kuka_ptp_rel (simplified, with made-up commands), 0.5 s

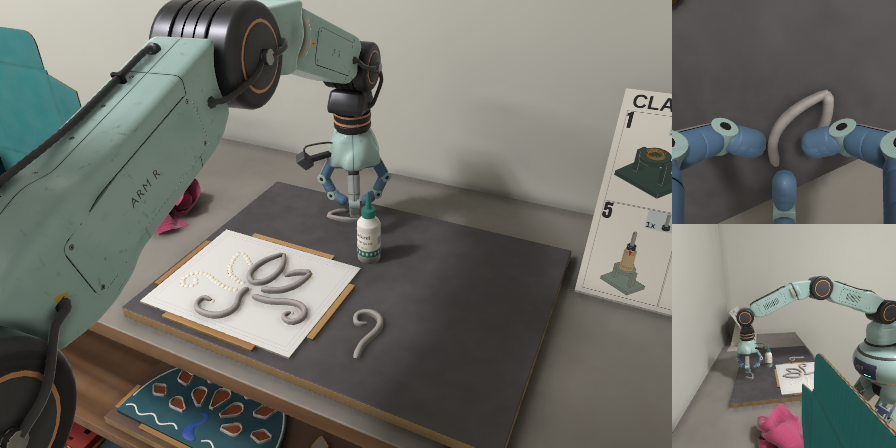R joints 10 56 50 2 65 -23, 641 -122 43, 0 0 -100, 98 21 0, 29, tips 0 -23 133, 20 11 133, -19 11 133. Torso joints 244. Base. Camera -212 -310 575, 81 21 -54, 23 -97 -4

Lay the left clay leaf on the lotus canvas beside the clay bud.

PTP_REL {A1 -0.02, A2 0.88, A3 1.02, A4 0.44, A5 -2.03, A6 -4.73}
GRIP(29.4)
